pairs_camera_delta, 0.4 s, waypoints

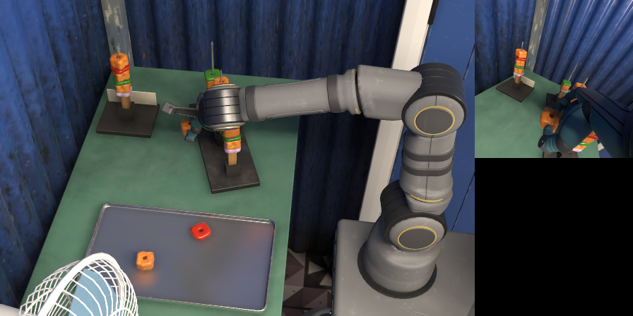R -86 -55 1252, -40 56 72, 19 -72 67, 15, tips 14 19 91, 14 57 92, 6 37 56. Base. Camera 1814, 0 -68 -74

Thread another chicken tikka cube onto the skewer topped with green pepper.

position x=+20 y=-108 z=+30 rotation rx=+0.0 ry=-3.6 rz=-4.0 grip=-3 thumb thumb_x=+0 thumb_y=+1 thumb_z=-1 index index_x=+1 index_y=-4 index_z=-2 middle middle_x=+0 middle_y=+0 middle_z=+0 | base forward=+0 left=+0 turn_left=+0.0
